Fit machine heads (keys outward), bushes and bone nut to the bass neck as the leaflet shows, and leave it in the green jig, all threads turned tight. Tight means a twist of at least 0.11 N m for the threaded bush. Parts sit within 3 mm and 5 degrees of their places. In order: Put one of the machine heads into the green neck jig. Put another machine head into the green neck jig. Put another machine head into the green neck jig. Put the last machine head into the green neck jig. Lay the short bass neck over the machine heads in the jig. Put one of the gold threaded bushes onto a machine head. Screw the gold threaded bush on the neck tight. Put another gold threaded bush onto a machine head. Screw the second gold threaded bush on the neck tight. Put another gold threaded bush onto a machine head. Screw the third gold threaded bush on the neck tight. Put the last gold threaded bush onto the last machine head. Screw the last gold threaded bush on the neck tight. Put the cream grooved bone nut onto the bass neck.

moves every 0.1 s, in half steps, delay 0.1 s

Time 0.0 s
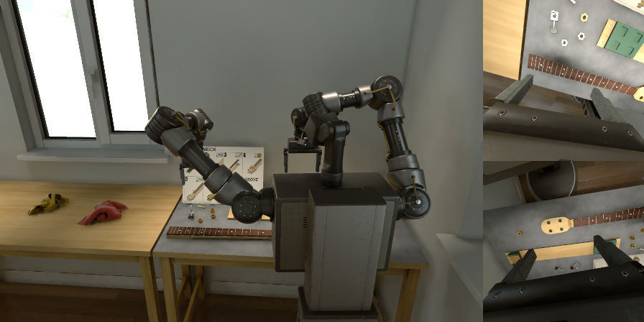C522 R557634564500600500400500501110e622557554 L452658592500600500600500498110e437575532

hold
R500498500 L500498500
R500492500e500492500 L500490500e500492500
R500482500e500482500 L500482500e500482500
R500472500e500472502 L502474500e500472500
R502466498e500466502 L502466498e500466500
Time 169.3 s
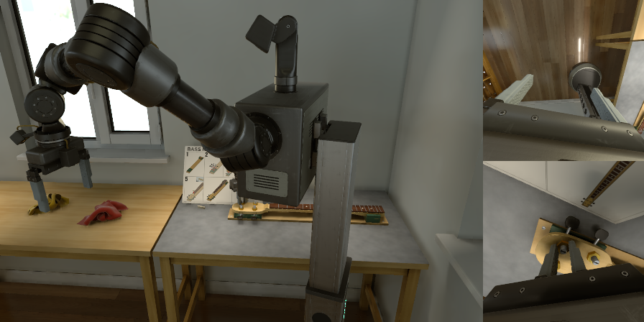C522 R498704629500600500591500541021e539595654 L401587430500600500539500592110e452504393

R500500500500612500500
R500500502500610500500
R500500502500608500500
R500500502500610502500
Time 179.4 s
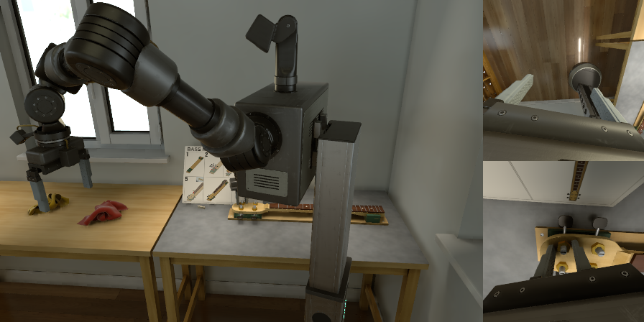C522 R498704629500600500593500537032e539595654 L401587430500600500539500592110e452504393

R500498500500396500500e487488502
R502498500500396500500
R500500500500396500500
R500500500500396500500
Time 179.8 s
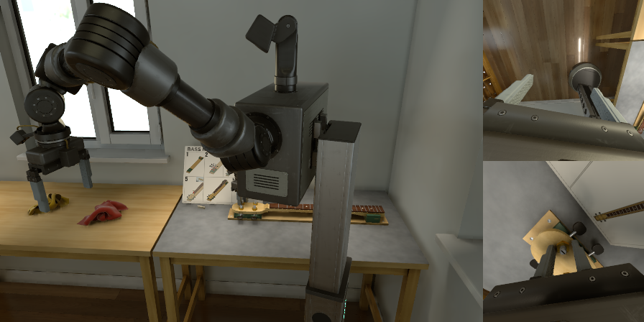C522 R498704630500600500542500591032e537593654 L401587430500600500539500592110e452504393

R500500500500396502500e487486502
R500500500500402502500
R500500500500438500500
R500500498500476500500
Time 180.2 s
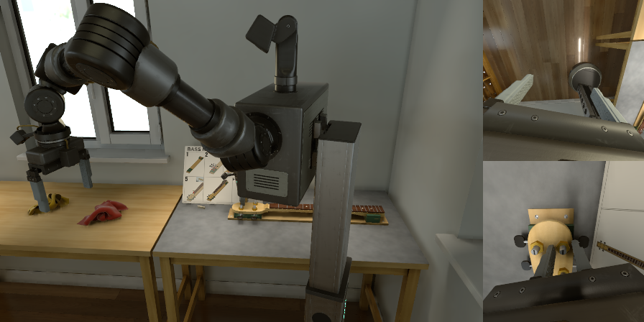C522 R498704630500600500479500598032e534590655 L401587430500600500539500592110e452504393

R500500500500496500500
R502500500500500500468
hold
hold
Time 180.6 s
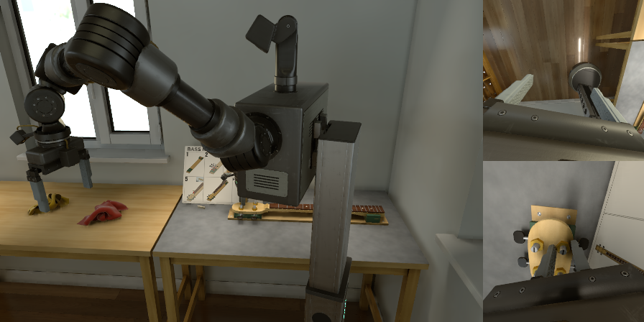C522 R498704629500600500477500597021e534590655 L401587430500600500539500592110e452504393

hold
R500500500500508500500
R500500500500544500500
R500500500500582500500
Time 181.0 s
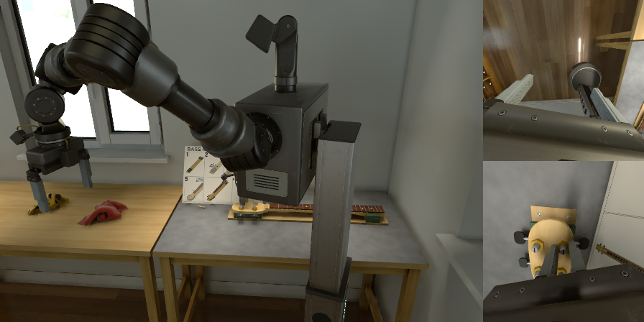C522 R498704629500600500483500598021e535591655 L401587430500600500539500592110e452504393

R500500500500600500500
R500500500500604500500
R500500500500604500500e506506499
R500500500500604500500
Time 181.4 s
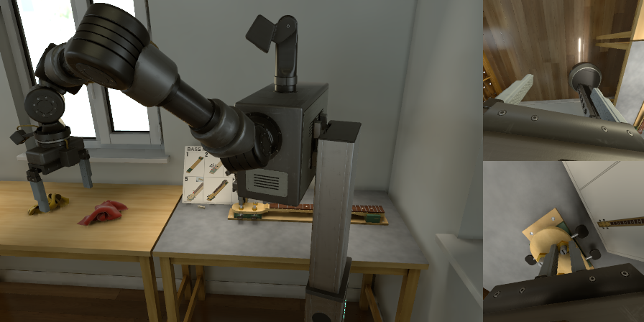C522 R498704629500600500552500586021e537593655 L401587430500600500539500592110e452504393

R500500500500604500500
R500500500500604500500
R500500500498604500500
R500500500498604500500
